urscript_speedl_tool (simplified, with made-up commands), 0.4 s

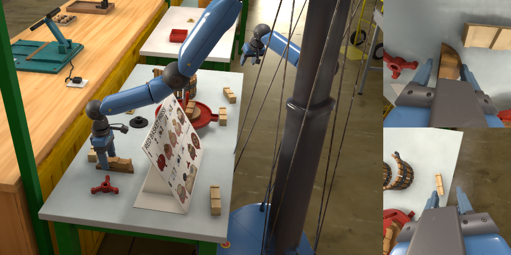R 291 775 1861, -14 84 53, 97 0 25, 45. L -293 967 1302, 13 99 -2, 16 0 99, 70. Base. Camera 1761, 2 53 85, 100 -3 0

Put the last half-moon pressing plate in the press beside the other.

right: speedl(in_tool([0.000, 0.000, 0.000, 0.00, 0.00, 0.00]), a=5)
right: rq_move(132)
left: speedl(in_tool([0.000, 0.000, 0.002, 0.00, 0.00, 0.00]), a=5)
left: rq_move(174)
set_base([0.000, 0.000, 0.000])
